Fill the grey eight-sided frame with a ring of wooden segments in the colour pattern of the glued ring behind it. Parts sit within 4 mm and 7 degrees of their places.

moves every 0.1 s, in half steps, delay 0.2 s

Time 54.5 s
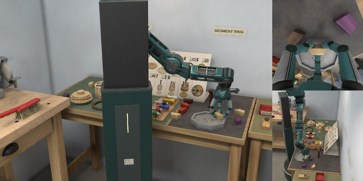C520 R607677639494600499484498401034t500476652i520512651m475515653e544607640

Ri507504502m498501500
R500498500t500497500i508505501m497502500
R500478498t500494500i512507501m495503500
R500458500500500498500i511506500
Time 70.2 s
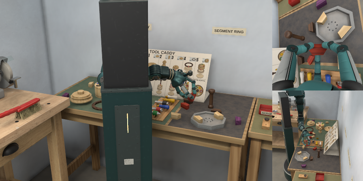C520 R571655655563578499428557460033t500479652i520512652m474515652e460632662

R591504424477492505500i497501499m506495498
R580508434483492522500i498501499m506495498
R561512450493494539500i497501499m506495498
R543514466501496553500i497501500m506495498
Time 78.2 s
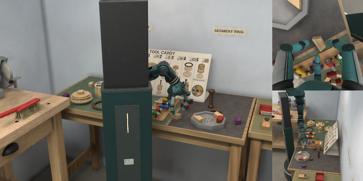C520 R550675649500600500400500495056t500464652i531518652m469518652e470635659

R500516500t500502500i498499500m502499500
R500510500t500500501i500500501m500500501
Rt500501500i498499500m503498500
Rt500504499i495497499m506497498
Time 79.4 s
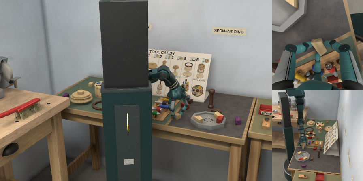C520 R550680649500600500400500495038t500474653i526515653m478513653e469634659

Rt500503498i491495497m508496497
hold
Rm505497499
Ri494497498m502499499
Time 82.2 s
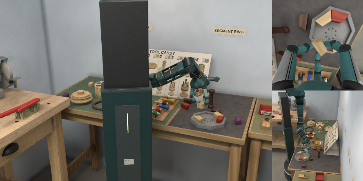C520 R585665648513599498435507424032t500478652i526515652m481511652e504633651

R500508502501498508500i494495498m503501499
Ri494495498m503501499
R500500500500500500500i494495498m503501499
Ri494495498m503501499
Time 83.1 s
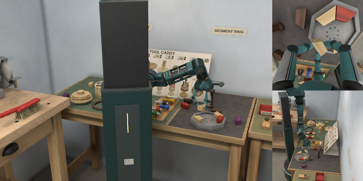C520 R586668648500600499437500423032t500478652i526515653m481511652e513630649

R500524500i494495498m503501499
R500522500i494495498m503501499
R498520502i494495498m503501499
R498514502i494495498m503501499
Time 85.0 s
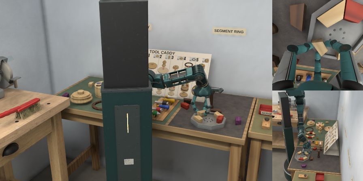C520 R586677649500600498437499423035t500478652i528516653m480511652e511631650

Rt500490500m494504500
R500500500t500490500i501501499
Rt500493500i498499500
R500496500t500492500i501501500m495503500
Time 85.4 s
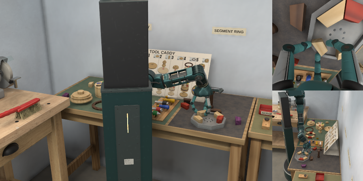C520 R586677649500600499437499423048t500469652i531518652m475515652e511631650

R500474500t500496500m494503500
R498448502500500498500t500499500
R488432516500494486500
R473430533498486471500
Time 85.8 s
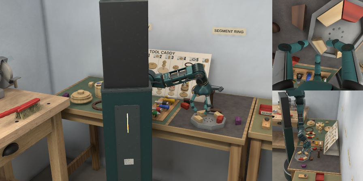C520 R586673649500600499437499423058t500461652i532518652m469518652e512631650

R461444551496478459500
R451462564495472451500
R444476573495468451500
R439482580494464455500
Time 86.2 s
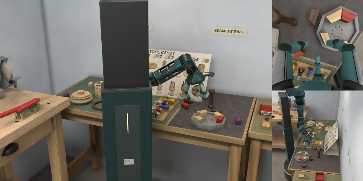C520 R580660657524597498448511415059t500462652i533519652m468519652e501634653

R434490584493462463500
R432496586492458469500
R431502588493456479500
R429504589492456487500
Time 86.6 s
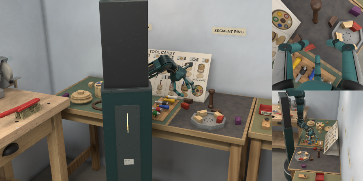C520 R567656675553585504478519404059t500462652i533519652m468519652e474635657

R428504587489454492500
R426504585488452498500
R426502583488452500500
R426500581488452498500
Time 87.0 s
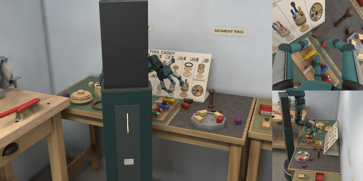C520 R551656694558580517513511401059t500462652i533519652m468519652e460632651

R423500578490450499500
R421498576490450499500
R419498574491452495500
R418498571491452495500
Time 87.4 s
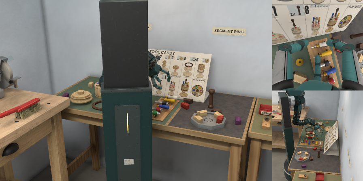C520 R534656712551581529548502412059t500462652i533519652m468519652e463632643

R416496569493452495500
R412496567493454493500
R408496564495456491500
R406496564497456492500
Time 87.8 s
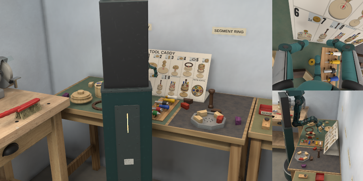C520 R518655726544581539572494431059t500462652i533519652m468519652e472633640

R403494563497458492500
R399494559497460490500
R395494558497462490500
R393496558499464492500
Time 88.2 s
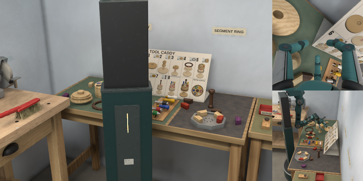C520 R494654741535579550591485461059t500462652i533519652m468519652e481635645

R393496556501466492500
R390496554503466490500
R386500549503468490500
R385504547503470490500
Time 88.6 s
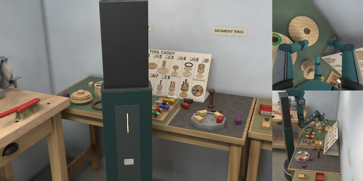C520 R474653752528577557596478483059t500462652i533519652m468519652e483636658

R385508543505474493500
R383512541505476493500
R384518537503476494500
R386524533503478496500
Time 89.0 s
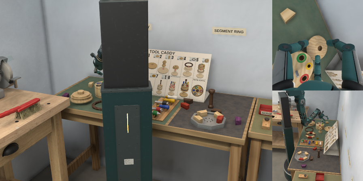C520 R445654764520573566595469506059t500462652i533519652m468519652e477634671

R402530525500484498500
R423532518500488498500
R452530512500490500500
R475526509498494500500
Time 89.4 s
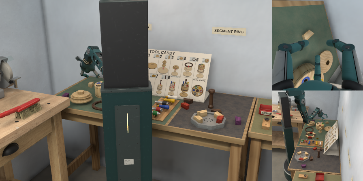C520 R424659770514571569592466517059t500462652i533519652m468519652e467631680

R489516505
hold
hold
hold
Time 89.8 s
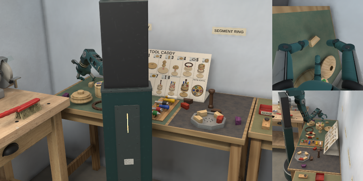C520 R416664771512572569591465522059t500462652i533519652m468519652e464629683

R503512508
R504524517500498500500
R504532527
R504536533t500502500i498499500m502499500
R505538535t500504500i496498500m503498500
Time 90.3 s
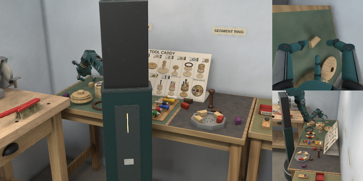C520 R417666773511572569591465522059t500462652i533519652m468519652e464629684

R506534533m504498500
R505526525500500502500t500504500i496498500m504498500
R504520519t500504500i497498500
Rt500501500i497498499m503498499
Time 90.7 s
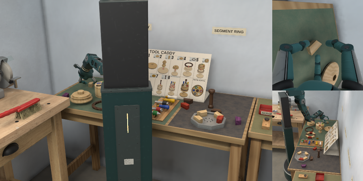C520 R418675781511572569591465522052t500465652i530517652m470517652e463627689

R500502502t500504499i493496498m507496498
Rt500499500i499500500m501500500
Rt500503500i497498500m503498500
Rt500500501i501500501m499501501
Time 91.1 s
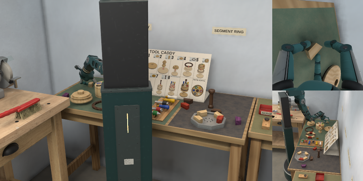C520 R418678783510572569591466522043t500469652i525515651m475515651e462626691

Rt500506501i495497501m504497501
Rt500510501i492495501m508496501
Rt500504500i499500500m501500500
Rt500504498i495497498m505497498
Rt500504497i495497497m507496496
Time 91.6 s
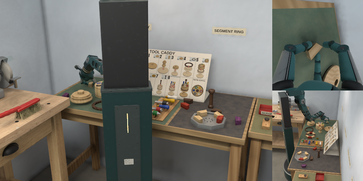C520 R418678783510572569591466522036t500473652i522513652m478513652e462626691

Rt500505498i494496498m508495497
hold
hold
hold
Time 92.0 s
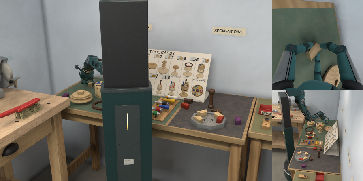C520 R418678783510572569591466522027t500476652i516509651m480512652e462626691

R500476500
R502448498
R513422492502500500500
R531410482504502501500
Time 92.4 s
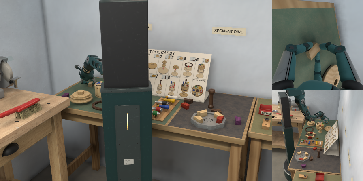C520 R418676783510572569591466522025t500476652i513508650m481511652e462626691

R557420469506506501500
R576440458506508501500
R592462450504510503500
R602476445502510502500
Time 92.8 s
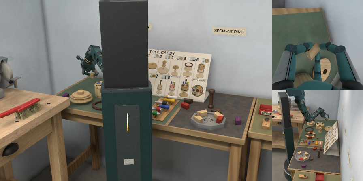C520 R424658779511570570592466520025t500476652i513508650m481511652e466628687

R607486444497512504500
R609492442495514503500
R611496444495514503500
R611496444495516503500
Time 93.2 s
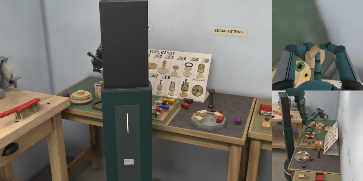C520 R446652768513570570594468513025t500476652i513508650m481511652e476634674

R609498442497518506500
R607500442497518504500
R607500444497520504500
R607500444497522504500
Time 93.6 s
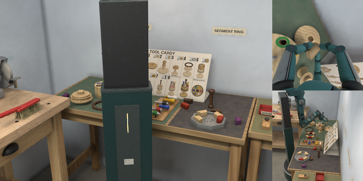C520 R470651755518572566596473504025t500476652i513508650m481511652e483636660

R605504444497522504500
R601506443497522504500
R599508441500524502500
R597510441502524502500
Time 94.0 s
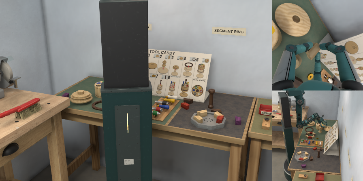C520 R493651743525574562597476490025t500476652i513508650m481511652e481635649

R595512442504524501500
R593514442504524499500m505496498
R582514449506522499500
R566514457506518497500
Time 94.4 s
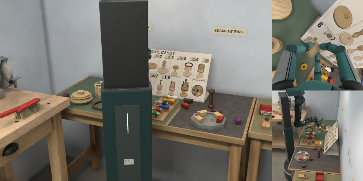C520 R514653730533574558594479474025t500476652i513508650m481511652e474634645

R548512470505512497500
R533510480502508498500
R517506490m505495498
R506502497500504498500m505495498
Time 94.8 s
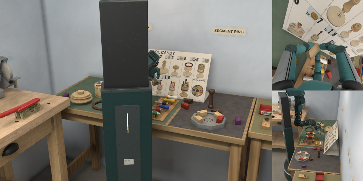C520 R529655721541571557590479461025t500476652i513508650m480511652e469634647

Rt500505498m505495497
Rm506495497
Rm505495497
Rm505495498 B493500500
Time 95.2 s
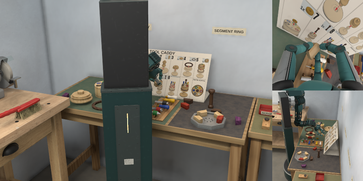C520 R531656720543570556589479459025t500476652i513508650m480511652e469634648

Rm505495498 B480500500
Rm505495498 B466500500
Rm505495498 B455500500
R499496490502498500500m506495497 B446500500
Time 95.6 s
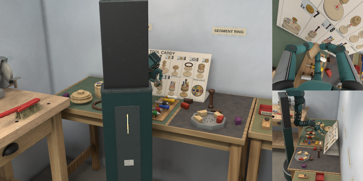C520 R531657717543571556588478459025t500476652i513508650m480511652e469634644

Rm506495497 B441500500
Rm506495497 B439500500
Rm505495498 B440500500
Rm505495498 B444500500
